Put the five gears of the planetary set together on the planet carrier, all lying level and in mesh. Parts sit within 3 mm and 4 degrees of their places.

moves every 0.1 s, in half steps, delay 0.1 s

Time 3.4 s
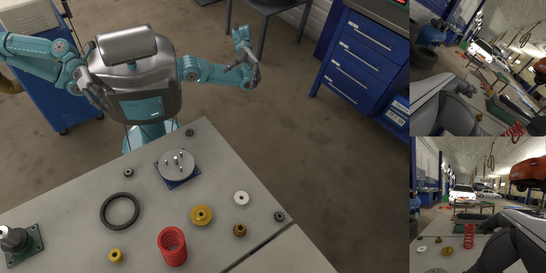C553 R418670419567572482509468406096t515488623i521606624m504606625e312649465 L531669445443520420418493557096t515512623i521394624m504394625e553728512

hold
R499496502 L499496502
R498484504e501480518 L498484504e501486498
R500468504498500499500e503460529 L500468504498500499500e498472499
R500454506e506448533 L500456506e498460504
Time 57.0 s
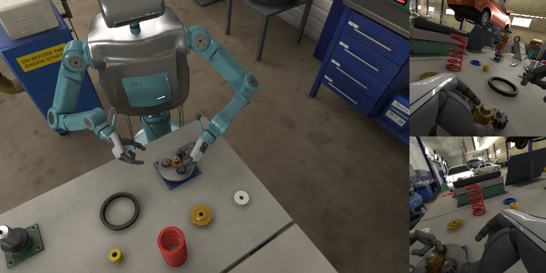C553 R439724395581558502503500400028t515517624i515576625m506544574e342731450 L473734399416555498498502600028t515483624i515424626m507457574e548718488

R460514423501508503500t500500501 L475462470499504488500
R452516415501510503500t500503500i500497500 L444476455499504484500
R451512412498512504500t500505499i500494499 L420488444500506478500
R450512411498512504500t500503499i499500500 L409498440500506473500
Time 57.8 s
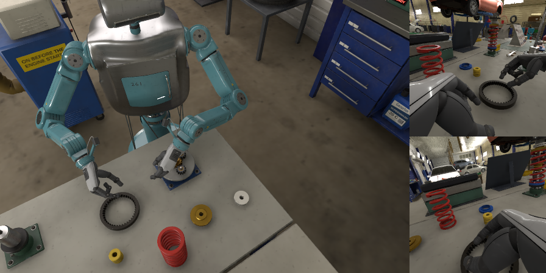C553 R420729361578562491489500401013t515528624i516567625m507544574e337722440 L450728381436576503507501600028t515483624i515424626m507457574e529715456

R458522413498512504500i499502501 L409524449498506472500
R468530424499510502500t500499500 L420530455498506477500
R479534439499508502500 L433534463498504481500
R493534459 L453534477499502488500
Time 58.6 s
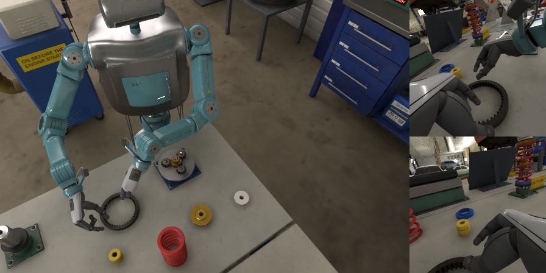C553 R410740337575564483478500402014t515527625i515567626m507544575e344721432 L425739368459591506513500599028t515483624i515424626m507457574e501708439

hold
hold
R507514499 L497514501t500495500i500506500
R515528496500498500500 L493530501
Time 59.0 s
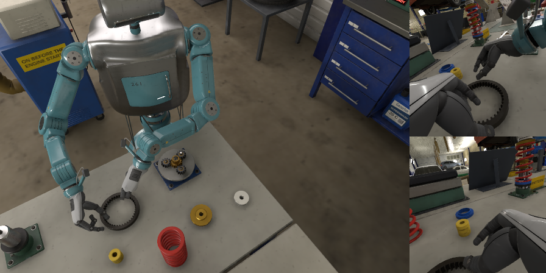C553 R411740337575564483478499402014t515527625i515567626m507544575e344721432 L425739367458591505513500599027t515482624i515424626m507457574e501708439

R518536495 L491540500t500495500i500507500e494508504
R515534496 L490538502t500496500i500505500e497502501
R512528497 L493530501t500496500e501498498
R510520498 L496520500i501505499e501498498
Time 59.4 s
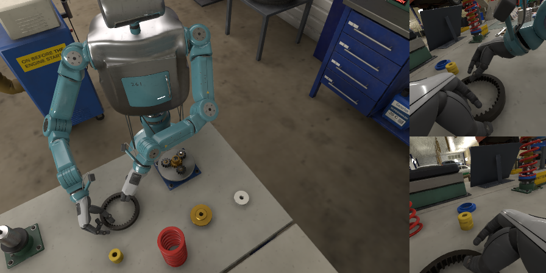C553 R414748336575564484479499402014t515527625i515567626m507544575e347723431 L423747368458591505513500599018t515477624i515432626m507457574e499709440

R507510499 L500512500t501492499i501508498m500500498e503498499
Lt500499500i500499500m499500500
hold
R497502501 Lm500500501
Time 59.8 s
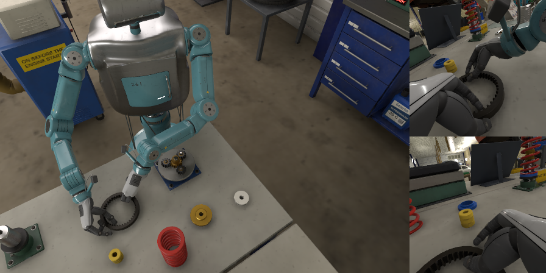C553 R415749336575564484479499402014t515527625i515567626m507544575e349724431 L423749368458591505513500599011t515472624i516435625m506457574e500709440

Li500499500
R500500500t500506500i501494500 Lt500495500i500505500
Lt500494500
Ri501494500 Li500505500
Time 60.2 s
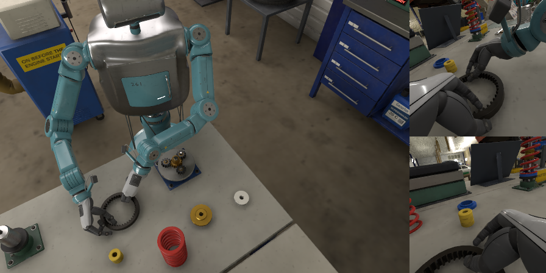C553 R415750336575564484479499402010t515529625i516564626m507544575e349724432 L423749368458591505513500599011t515471625i515435626m506457574e500709440

Rt500500499i500494500 Lt500495500i500506500
Ri500494500 Lt500498500i500505500
Ri500494500 Lt500501500i501506500
Rt500507499i501493498m500500499 Lt501486495i502513495m500500499
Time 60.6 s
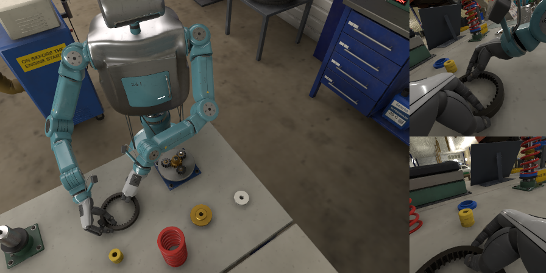C553 R415750336575564484479499402007t515529624i516558626m507544575e349724432 L423749368458591505513500599005t515468625i515440626m506457574e500709440

Rt502521493i504481491m500500497 Lt503472489i505525488m500500497
Rt504534486i507470483 Lt505462482i507533481
Rt504536483i506467480m500500497 Lt504464482m500500497
R500490500m500500497 L500490500m500500497
R500476500m500500497 L500476500m500500497
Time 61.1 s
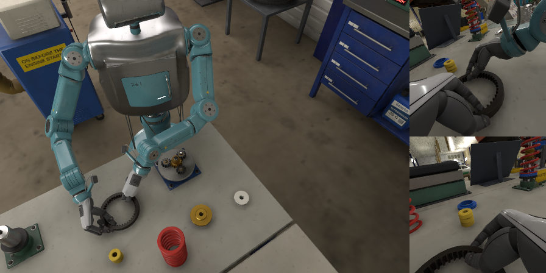C553 R415750336575564484479499402003t515532624i516556625m507544572e349724432 L423750368458591505513500599001t516466624i516443625m506456571e500709440

R505456504m500500497e488486492 L503456504t504466483m500500497
R513438511500498500500m500500497e487484489 L510438511500498500500
R524430523500494500500 L523430522500496500500m500500497
R538430532500494500500m500500497 L534432534500494500500
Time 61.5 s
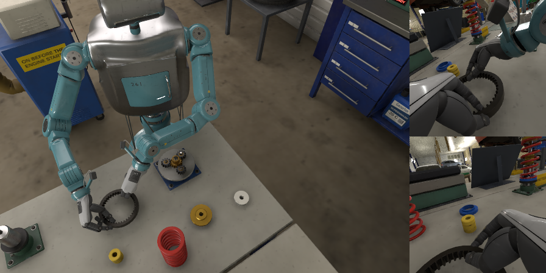C553 R416742337575564484479500402003t515533624i516556625m507544568e347722430 L423742369458591505512500599001t516465624i516443625m507456568e502707439

R549438541500494500500 L544438543500494500500m500500497
R555448547500492500500m500500497 L548448548500494500500
R558456550501492498500 L553456552502494501500m500499497
R563464555501492498500 L554462555502494501500e560498522
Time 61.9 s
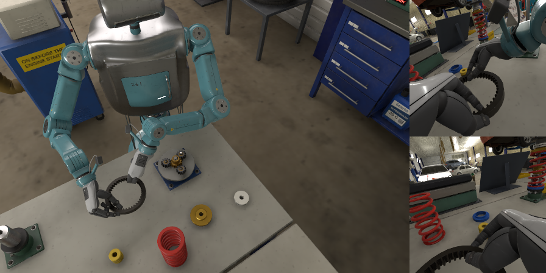C553 R426729345575565487483499401003t515533624i516556625m507544565e349722429 L432729377458591503508501600001t515466624i516443625m507456565e513706441

R564470555500490500500m500501499 L556468558500494500500e561496525
R564474555500490500500 L557474556500492500500e559500530
R566480556500490500500 L559480557502492501500e557502534
R568484557500492500500 L558486559502494501500e557502539
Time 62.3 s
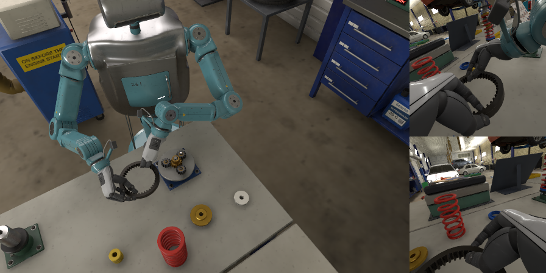C553 R439723356576565491489500401003t515533624i516556625m507545563e355724428 L444722389458591500502501600002t516466624i516443625m507455563e525706446

R567490559500492500500 L560492560501494498500e557502543
R567496559501492498500 L560496560501494498500e556502549
R565504558501492498500 L560504560500494500500e557502556
R565512558500492500500 L561514558502494501500e557502565
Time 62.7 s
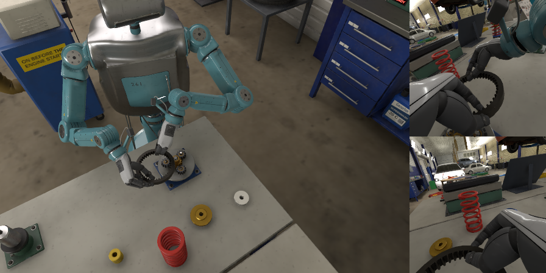C553 R454721368576564495494500400003t515533624i516556625m507545563e364727429 L456720401458591498497501600002t516466624i516443625m507455563e537707455

R561524554500492500500 L556524554502494501500e553502570
R553536548 L548536548500496500500e547502574
R539542534500496500500 L534542534500496500500
R522538519500496500500 L519538520
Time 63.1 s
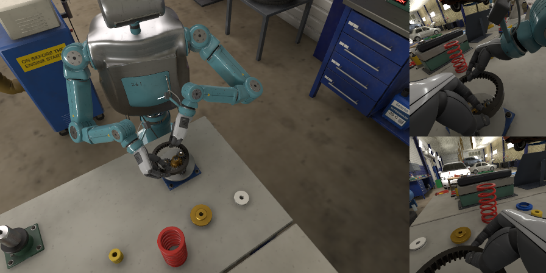C553 R467726380577564499499500400003t515533624i516556625m507545563e372731433 L468726413458591496493500600002t516466624i516443625m507455563e548707470

R507526508 L507526508
L504512502
hold
hold
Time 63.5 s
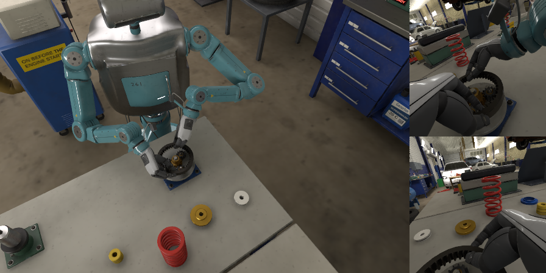C553 R470732382576564500500500400003t515533624i516556625m507545563e373733436 L470732415458590496492500600002t516466624i516443625m507455563e551709476

L500498500
R499500502
R499504502 L499504502499500497500
R499510502499498497500 L499510502
R499512502 L499512502
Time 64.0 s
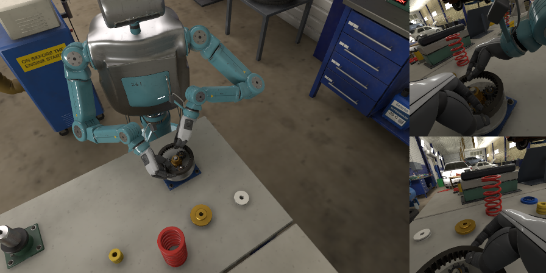C553 R470733382577564500500500400003t515533624i516556625m507545563e373733437 L470733415459591496491501600002t516466624i516443625m507455563e551709476

R499512502 L502512501
R499512502 L502512501
R499512502 L500512500
R498512499500500500500 L500512500
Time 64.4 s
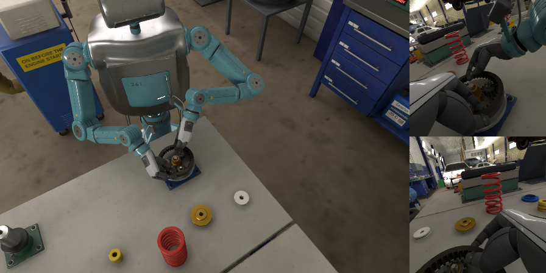C553 R470736383577564500501499400003t515533624i516556625m507545563e372734438 L470736415459591496491501600002t516466624i516443625m507455563e550710478

R498512499 L500512500
R499512502 L502512501
R499510502 L500510500
R499508502
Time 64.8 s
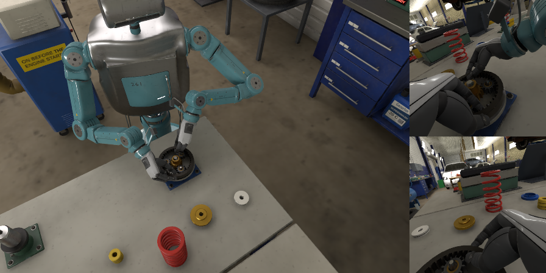C553 R470739382577564500500499400003t515533624i516556625m507545563e372735440 L470739415459591496492501600002t516465624i516443625m507455563e550711479

hold
L502500501
hold
hold
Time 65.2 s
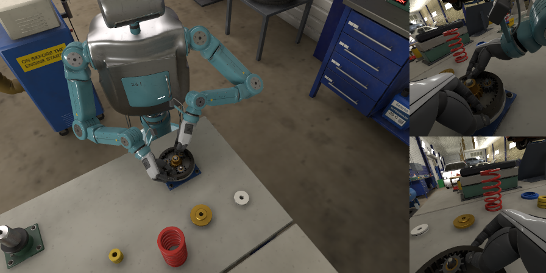C553 R470739382577564500500499400003t515533624i516556625m507545563e372735440 L470739415459591496492501600002t516465624i516443625m507455563e550712479

R500500500500500500500t503527489i505472486 L500502500
Rt501511497i502489496 Lt503473488i505525487m500500502
Rt500499500i500501500 L502500501t501489496i502509496m500503504
Rt500499500 Lt500503500i500496500m500501509
Rt500498500i499501500 Lt499505500i499494500m500501506
Rt501498500i500501500 Lt500505501i499495500
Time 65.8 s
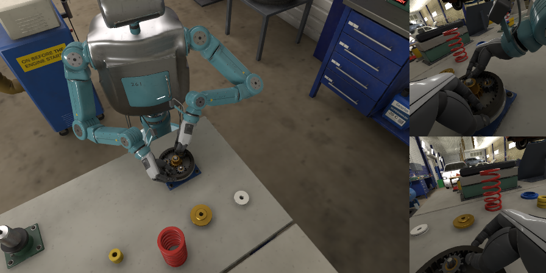C553 R470739382577564500500499400006t515532624i516559626m507545563e372735440 L470739415459591496492501600003t516466624i516440625m507457568e550712479

Rt501496500i500502499 Li499495500m499500502
Rt501495500i500502499 Lt500501500
Rt501495500 Li499495501m500500502
Rt502494500 Li498495501m500500502
